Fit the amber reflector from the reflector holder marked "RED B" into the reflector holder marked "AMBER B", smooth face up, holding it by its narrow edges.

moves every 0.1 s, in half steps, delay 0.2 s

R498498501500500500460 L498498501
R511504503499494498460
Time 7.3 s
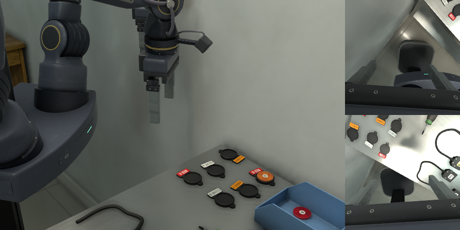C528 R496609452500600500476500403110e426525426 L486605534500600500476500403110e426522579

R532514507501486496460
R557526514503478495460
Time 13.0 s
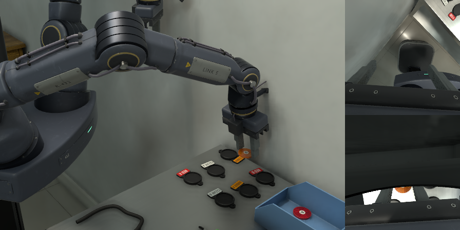C528 R549656485518597515565500424039e476568441 L486605534500600500476500403110e426523579

R470498539
R483500518501500502500
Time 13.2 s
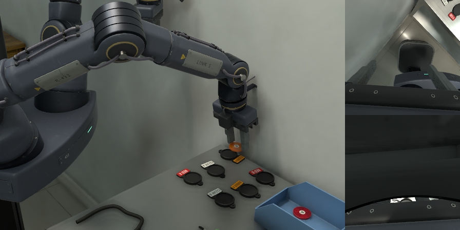C528 R544655492518597515565500424039e475564444 L486605534500600500476500403110e426523579

hold
hold
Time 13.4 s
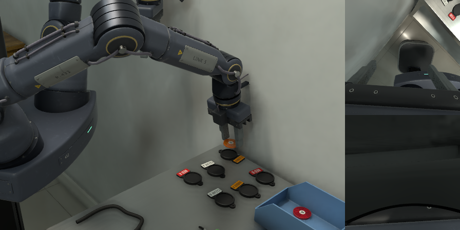C528 R542655495517597515565500424039e474562446 L486605534500600500476500403110e426523579

R498498501
R498500501
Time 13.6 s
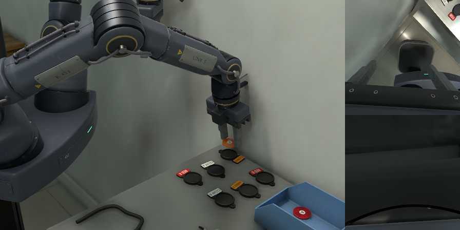C528 R541656495517597515565500424039e474562447 L486605534500600500476500403110e426523579

R499510503503500495500
R501522502506500492500
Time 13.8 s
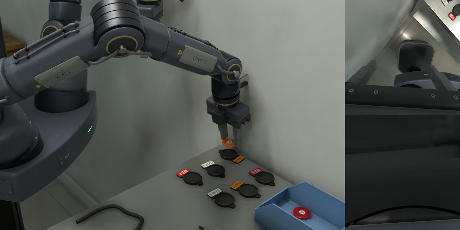C528 R541656495517597515565501424039e474562447 L486605534500600500476500403110e426523579

R500528500507500489500
R499528498508500491500
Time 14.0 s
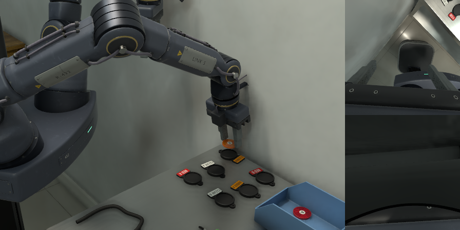C528 R541657496519597516565500424039e474562447 L486605534500600500476500403110e426523579

R497520499506500492500
R497512499505500494500
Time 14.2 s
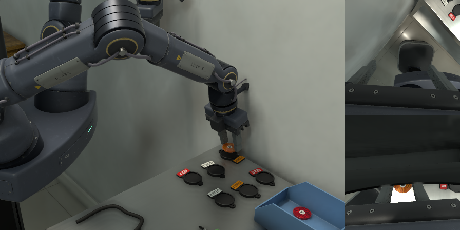C528 R542661496522596519565500424039e475563446 L486605534500600500476500403110e426523579

R496504499501500497500
R494502495497500503500
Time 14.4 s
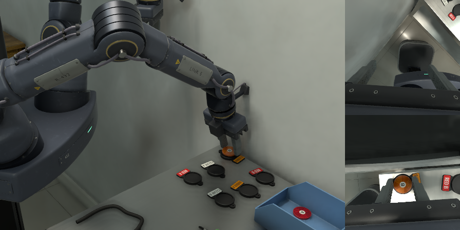C528 R542663496524595520565500424039e475564445 L486605534500600500476500403110e426523579

R495502497493500511500
R497504499490500514500
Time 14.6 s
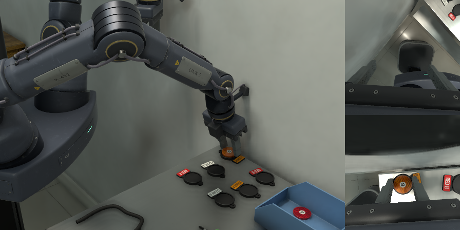C528 R541663496525595521565500424039e475564444 L486605534500600500476500403110e426523579

R498502501491500511500
hold
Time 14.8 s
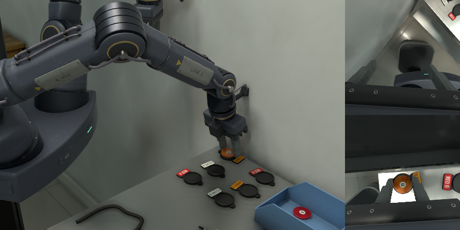C528 R541663495520596518565500424039e475565445 L486605534500600500476500403110e426523579

hold
hold
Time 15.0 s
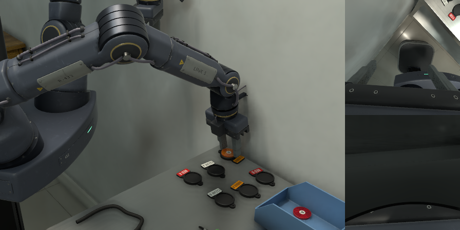C528 R541664495517597515565500424039e476566447 L486605534500600500476500403110e426523579

R497500499499500498507
hold
hold
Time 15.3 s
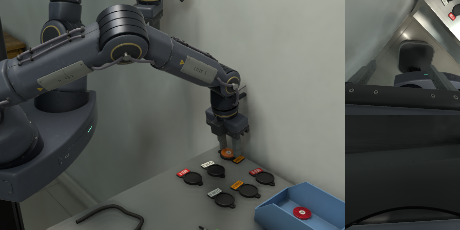C528 R541664495517597515565500424039e476566448 L486605534500600500476500403110e426523579

hold
hold
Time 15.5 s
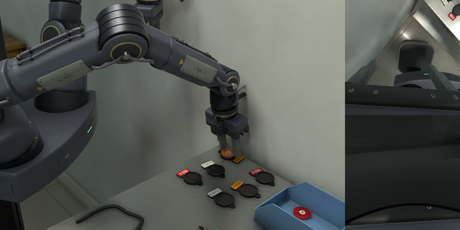C528 R541664495518597514565500424039e476566448 L486605534500600500476500403110e426523579

hold
R498494501500500500506
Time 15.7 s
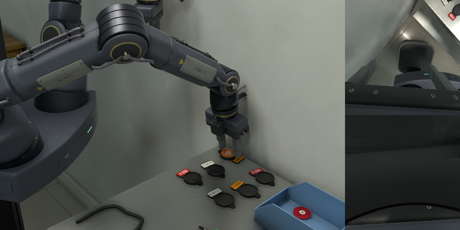C528 R541664495518597514565500424046e476566448 L486605534500600500476500403110e426523579

R498486501
R495466497500500500533
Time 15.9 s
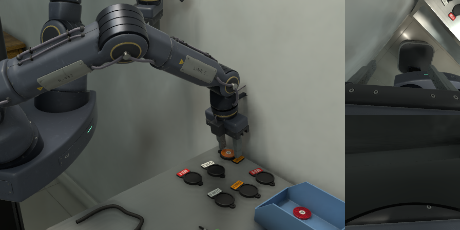C528 R541664495518597514565500424046e476566448 L486605534500600500476500403110e426523579

R489444491
R480424483502500499540
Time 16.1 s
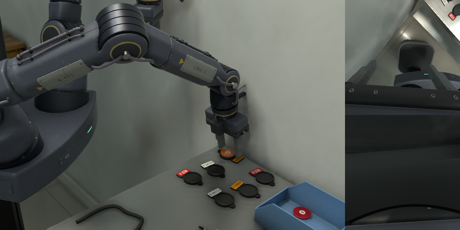C528 R541663496517597514565500424052e476566448 L486605534500600500476500403110e426523579

R472414477502500499529
R471416475500500500500
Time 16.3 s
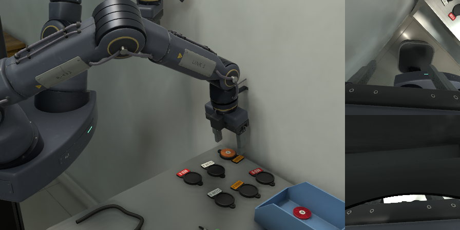C528 R540657495517597514565500424081e474562447 L486605534500600500476500403110e426523579

R475434481
R484458488
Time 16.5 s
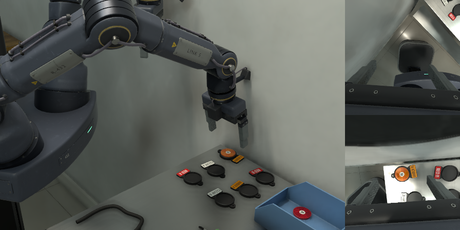C528 R538649492518597515565500424109e470556443 L486605534500600500476500403110e426523579

R492482494
hold
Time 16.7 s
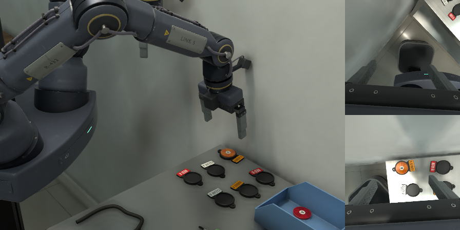C528 R535641490518597515565500424110e466551441 L486605534500600500476500403110e426523579

hold
hold
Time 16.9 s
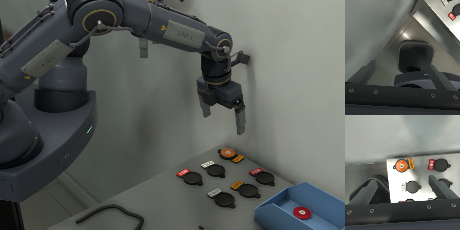C528 R534639490518597515565500424110e465549440 L486605534500600500476500403110e426523579

hold
hold
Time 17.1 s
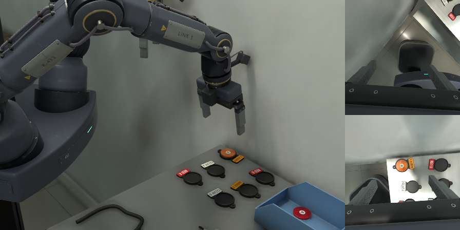C528 R534639490517597515565500424110e465549440 L486605534500600500476500403110e426523579

hold
hold
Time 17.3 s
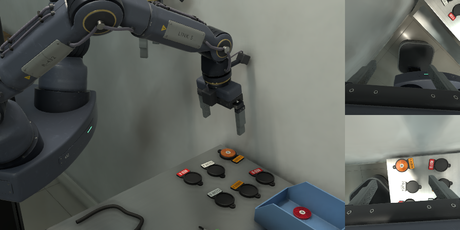C528 R534639490517597515565500424110e465549440 L486605534500600500476500403110e426523579

hold
hold
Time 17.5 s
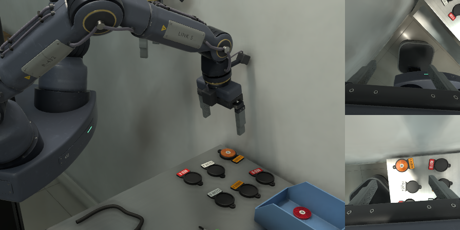C528 R534639490517597515565500424110e465550440 L486605534500600500476500403110e426523579

hold
hold
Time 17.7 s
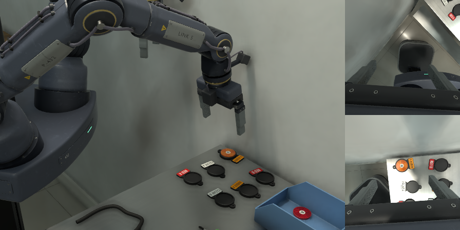C528 R534639490517597515565500424110e465550440 L486605534500600500476500403110e426523579

done
